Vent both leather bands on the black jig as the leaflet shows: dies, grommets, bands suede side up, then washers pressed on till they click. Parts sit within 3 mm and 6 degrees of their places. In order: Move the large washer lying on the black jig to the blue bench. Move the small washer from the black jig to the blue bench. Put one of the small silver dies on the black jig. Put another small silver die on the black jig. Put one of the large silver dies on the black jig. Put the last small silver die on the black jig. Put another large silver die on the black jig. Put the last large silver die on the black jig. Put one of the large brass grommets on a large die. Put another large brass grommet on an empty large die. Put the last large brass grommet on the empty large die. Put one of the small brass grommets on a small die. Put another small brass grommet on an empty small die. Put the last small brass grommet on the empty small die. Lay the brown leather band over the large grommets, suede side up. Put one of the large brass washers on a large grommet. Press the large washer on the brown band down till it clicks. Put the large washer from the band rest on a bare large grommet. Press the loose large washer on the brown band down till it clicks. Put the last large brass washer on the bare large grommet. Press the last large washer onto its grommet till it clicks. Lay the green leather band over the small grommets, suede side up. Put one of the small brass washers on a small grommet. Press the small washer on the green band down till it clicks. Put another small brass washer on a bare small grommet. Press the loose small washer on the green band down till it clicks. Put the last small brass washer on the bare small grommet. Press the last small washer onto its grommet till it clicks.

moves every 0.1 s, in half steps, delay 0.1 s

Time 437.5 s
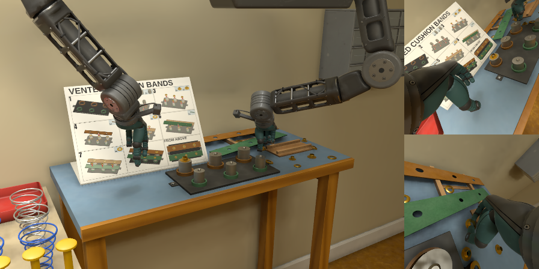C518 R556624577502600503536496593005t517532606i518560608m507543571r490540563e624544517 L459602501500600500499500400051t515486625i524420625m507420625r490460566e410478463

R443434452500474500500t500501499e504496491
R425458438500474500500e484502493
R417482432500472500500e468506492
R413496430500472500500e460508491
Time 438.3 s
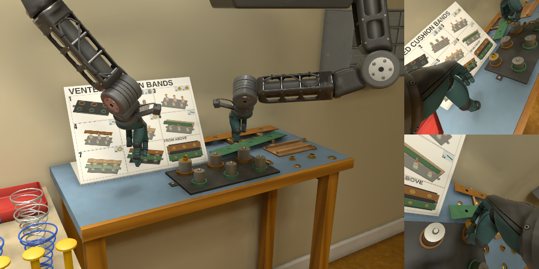C518 R527610553500600504499496600004t517532606i518560608m507543570r490540563e617545513 L459602501500600500499500400051t515486625i524420625m507420625r490460566e410479463

R463518470499486502500
R482514485500492500500
hold
R498502499
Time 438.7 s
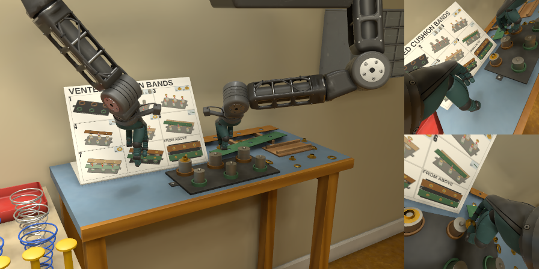C518 R518613546500600504488496599004t517532606i518560608m507543570r490540563e611545512 L459602501500600500499500400051t515486625i524420625m507420625r490460566e410478463

hold
hold
R500500500
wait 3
R491504500499500502500
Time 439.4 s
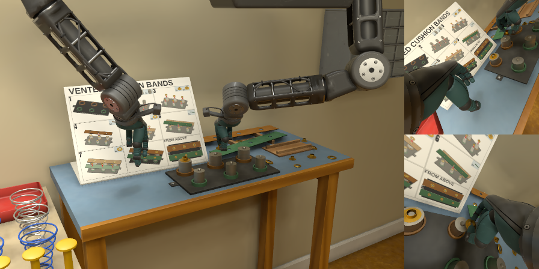C518 R518613546500600504488496599004t517532606i518560608m507543570r490540563e611545512 L459602501500600500499500400051t515486625i524420625m507420625r490460566e410478463

R484508502
R479510502500500504500
R484510502
R491512500501500503500
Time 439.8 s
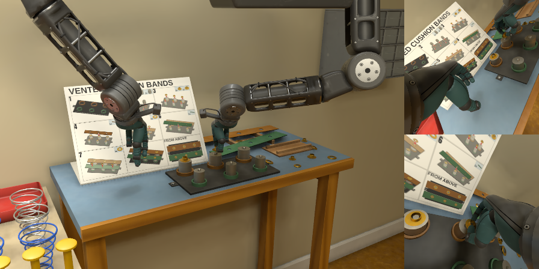C518 R515615546498600504488496599004t517532606i518560608m507543570r490540563e609546512 L459602501500600500499500400051t515486625i524420625m507420625r490460566e410478463

R496514500
R500514500
R500512500
R500510500
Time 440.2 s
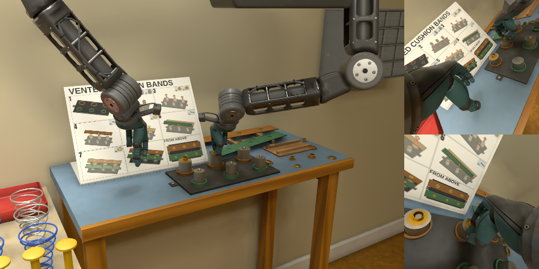C518 R514617546497600504488496599004t517532606i518560608m507543570r490540563e607546513 L459602501500600500499500400051t515486625i524420625m507420625r490460566e410478463

hold
hold
R500500500
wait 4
Ri500499500
Rt500499500i500501500
Rt500497501i500503500
Rt500495501i500505500
Rt500493502i499506500m500500502r500500501
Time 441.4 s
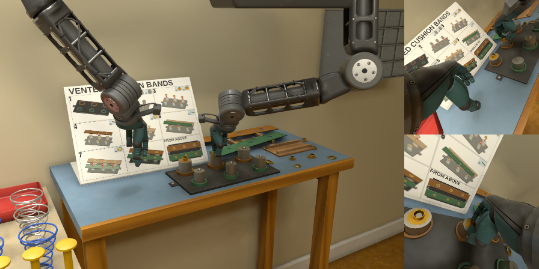C518 R514618546497600504488496599007t517531606i518562608m507543570r490540563e607546513 L459602501500600500499500400051t515486625i524420625m507420625r490460566e410478463

Rt500494502m500500503r500500502
Rt499495501m500500503r500500503
Rt500501500i500498500m500500503
R503488499i500498499m500500501
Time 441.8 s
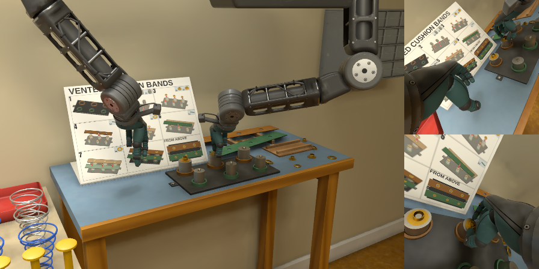C518 R514618546497600504488496599015t517526607i517567608m507543573r490540565e607546513 L459602502500600500499500400051t515486625i524420625m507420625r490460566e410478463

R504470500m500500499r500500498
R524454506500498500500t500502499i500499499m500500497
R549446513i500499500r500500498
R578456522501496498500t500499500i500500501m500500502r500500502
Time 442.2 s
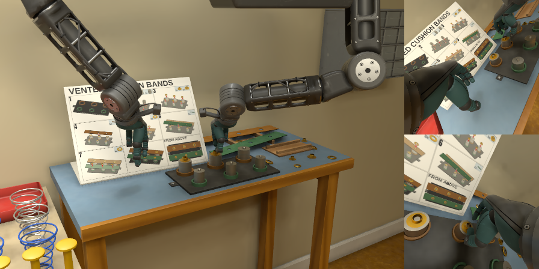C518 R516612546497600504488496599012t517528606i518565607m507543572r490540564e610545512 L459602501500600500499500400051t515486625i524420625m507420625r490460566e410478463

R593474527t500501500i500499500m500500501r500500501
R602490531499496497500t500500501m500500502r500500502e599478523
R603498529t500502500m500500499r500500499e600470527
R604502532500496500500t500501500i500500501m500500501r500500501e599464529
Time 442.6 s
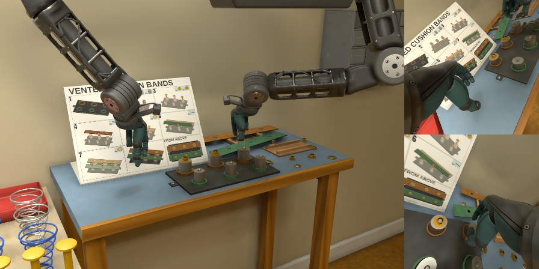C518 R534606552498600504485496599010t517529606i518564607m507543573r490540565e629542514 L459602501500600500499500400051t515486625i524420625m507420625r490460566e410478463

R606502528500496500500e595456528
R605502530501496498500e593450531
R605500530e587444535
R605500530499496497500
